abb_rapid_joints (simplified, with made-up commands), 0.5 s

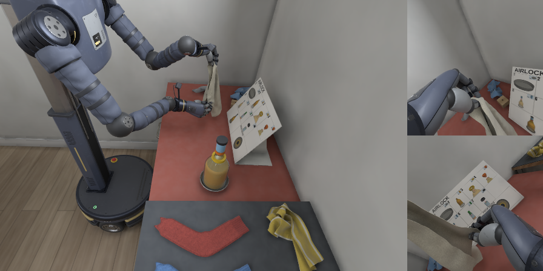R joints 31 11 -76 77 128 53 0, 588 71 935, 65 73 -23, 74 -67 -2, 0, tips 14 39 125, 21 51 126, 4 50 126, -12 47 122, -28 49 109. L joints 38 1 -39 99 -43 -112 77, 598 149 1120, 43 23 -87, -39 -82 -41, 0, tips 18 -34 126, 20 -47 120, 6 -35 93, -12 -81 122, -27 -83 109. Torso joints 829. Base. Camera 508 -848 1572, 5 72 -69, 100 0 8
T_ROB_R: MoveAbsJ [31.3,10.9,-75.9,76.8,128.4,53.4,0.5], v10, fine, tool0;
T_ROB_R: g_MoveTo 0.0;
T_ROB_R: Set_thumb [14.2,38.7,125.4];
T_ROB_R: Set_index [21.0,51.2,125.9];
T_ROB_R: Set_middle [4.0,50.0,126.1];
T_ROB_R: Set_ring [-12.1,47.0,121.9];
T_ROB_R: Set_little [-28.1,49.0,109.4];
T_ROB_L: MoveAbsJ [37.7,1.1,-38.5,98.7,-43.4,-112.4,76.9], v10, fine, tool0;
T_ROB_L: g_MoveTo 0.0;
T_ROB_L: Set_thumb [17.7,-34.2,125.6];
T_ROB_L: Set_index [20.1,-46.5,120.1];
T_ROB_L: Set_middle [5.5,-34.7,92.6];
T_ROB_L: Set_ring [-12.4,-80.6,121.6];
T_ROB_L: Set_little [-27.2,-82.8,109.4];
Set_torso [828.9];
Set_base [0.0,0.0,0.0];

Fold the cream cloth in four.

T_ROB_R: MoveAbsJ [32.7,18.3,-75.6,79.9,123.2,39.7,8.8], v60, fine, tool0;
T_ROB_R: Set_thumb [16.9,57.7,118.7];
T_ROB_R: Set_index [19.9,40.1,121.6];
T_ROB_R: Set_middle [4.4,44.6,123.5];
T_ROB_R: Set_little [-28.0,49.0,109.4];
T_ROB_L: MoveAbsJ [35.5,3.9,-38.5,103.0,-40.1,-108.6,74.2], v40, fine, tool0;
T_ROB_L: Set_thumb [16.4,-39.1,124.4];
T_ROB_L: Set_index [20.0,-43.4,118.5];
T_ROB_L: Set_middle [6.1,-33.2,90.9];
T_ROB_L: Set_ring [-12.4,-80.4,121.6];
T_ROB_L: Set_little [-27.1,-82.8,109.4];
